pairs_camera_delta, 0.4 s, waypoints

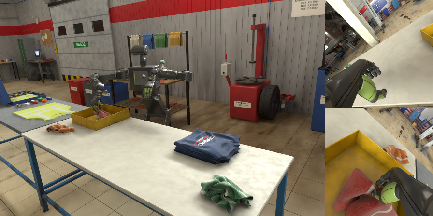R -596 26 2225, 19 89 42, -63 43 -64, 5, tips 21 33 125, 22 56 127, 2 49 127, -13 47 122, -27 49 110. L -126 -97 2041, 0 99 14, 40 -13 91, 44, tips 15 -17 124, 21 -77 125, 4 -77 125, -13 -77 122, -28 -80 109. Base. Camera 729, -6 -96 -29

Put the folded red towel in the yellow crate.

R: position x=-18 y=+31 z=-15 rotation rx=+1.4 ry=+0.2 rz=-1.3 grip=-5 thumb thumb_x=+0 thumb_y=+41 thumb_z=-20 index index_x=-3 index_y=-25 index_z=-12 middle middle_x=+4 middle_y=-12 middle_z=-7 ring ring_x=+0 ring_y=+0 ring_z=-1 | L: position x=+0 y=+0 z=+0 rotation rx=+0.0 ry=+0.0 rz=+0.1 grip=+1 thumb thumb_x=+0 thumb_y=+0 thumb_z=+0 index index_x=+0 index_y=+0 index_z=+0 middle middle_x=+0 middle_y=+1 middle_z=+0 ring ring_x=+0 ring_y=+1 ring_z=+0 little little_x=+0 little_y=+1 little_z=+0 | base forward=+0 left=+0 turn_left=+0.0
